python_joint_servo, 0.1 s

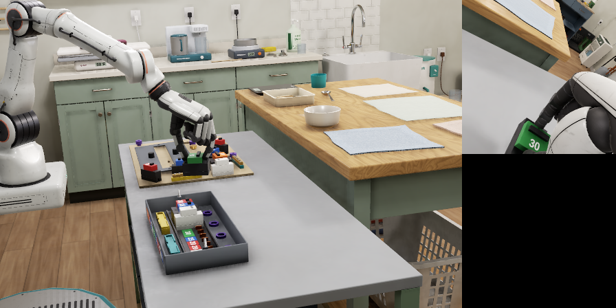R joints 41 13 101 17 39 -52, 579 -355 156, 0 0 -100, 96 -29 0, 20, tips 21 38 177, 22 96 178, 9 64 89, -14 60 80, -31 59 72. Torso joints 405. Base. Camera 334 -1938 605, 21 94 -27, 97 -23 -5
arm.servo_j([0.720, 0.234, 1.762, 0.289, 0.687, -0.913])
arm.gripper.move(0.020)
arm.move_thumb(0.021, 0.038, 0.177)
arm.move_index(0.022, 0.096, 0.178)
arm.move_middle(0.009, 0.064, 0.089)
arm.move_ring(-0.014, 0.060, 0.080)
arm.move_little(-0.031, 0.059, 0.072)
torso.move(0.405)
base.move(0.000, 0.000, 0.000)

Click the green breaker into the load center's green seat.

arm.servo_j([0.843, 0.345, 1.611, 0.357, 0.847, -1.209])
arm.gripper.move(0.005)
arm.move_thumb(0.023, 0.054, 0.173)
arm.move_index(0.024, 0.081, 0.174)
arm.move_ring(-0.015, 0.060, 0.080)
